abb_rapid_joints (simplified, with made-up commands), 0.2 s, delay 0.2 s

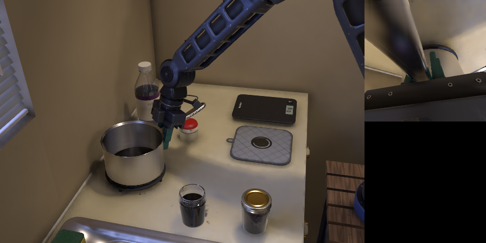R joints -1 23 -6 114 29 36 -77, 805 -77 69, 20 23 -95, -76 65 0, 21. Camera 454 865 789, 24 -80 -54, -96 -26 -4
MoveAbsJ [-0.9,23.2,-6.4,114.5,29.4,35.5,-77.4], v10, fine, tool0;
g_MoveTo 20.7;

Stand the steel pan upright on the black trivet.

MoveAbsJ [-0.1,23.3,-5.7,114.8,30.6,34.8,-78.7], v20, fine, tool0;
g_MoveTo 47.7;
